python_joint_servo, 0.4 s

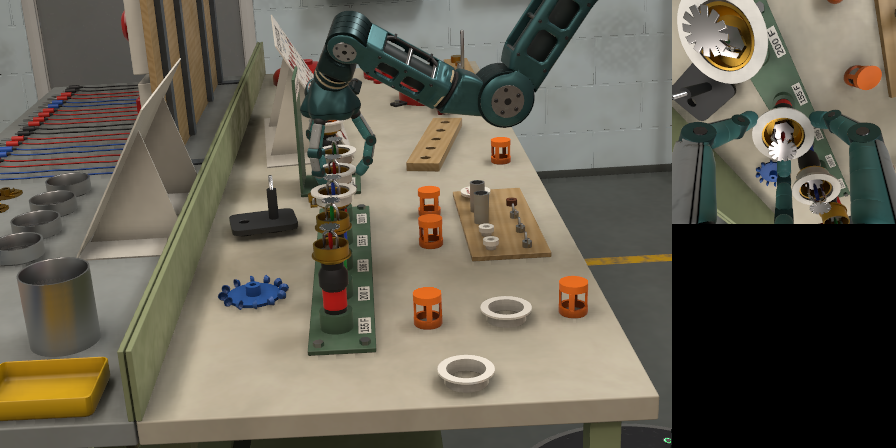R joints -10 27 96 -35 -99 -131, 541 15 143, 0 0 -100, -61 79 0, 68, tips 0 -43 152, 36 21 153, -37 21 152. Torso joints 697. Base. Camera 346 1665 668, 11 -93 -35, -99 -9 -7
arm.servo_j([-0.171, 0.465, 1.676, -0.617, -1.730, -2.291])
arm.gripper.move(0.068)
arm.move_thumb(0.000, -0.043, 0.152)
arm.move_index(0.036, 0.021, 0.153)
arm.move_middle(-0.037, 0.021, 0.152)
torso.move(0.697)
base.move(0.000, 0.000, 0.000)

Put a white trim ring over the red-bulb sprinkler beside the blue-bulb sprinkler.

arm.gripper.move(0.082)
arm.move_thumb(0.000, -0.050, 0.152)
arm.move_index(0.043, 0.025, 0.152)
arm.move_middle(-0.042, 0.025, 0.152)
